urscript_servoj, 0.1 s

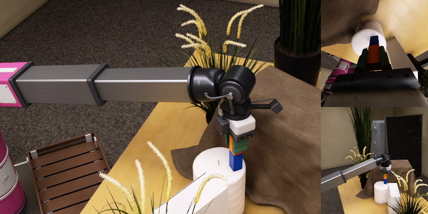R joints 46 104 262 262 0 -104 -48, 653 -748 991, 1 0 -100, 3 -100 0, 26. Camera 218 -1568 1859, 22 75 -62, 93 -35 -8
servoj([0.8098, 1.8134, 0.262, 0.262, 0.0047, -1.8088, -0.8433])
rq_move(185)

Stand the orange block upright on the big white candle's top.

servoj([0.8086, 1.8140, 0.261, 0.261, -0.0022, -1.8057, -0.8437])
rq_move(207)
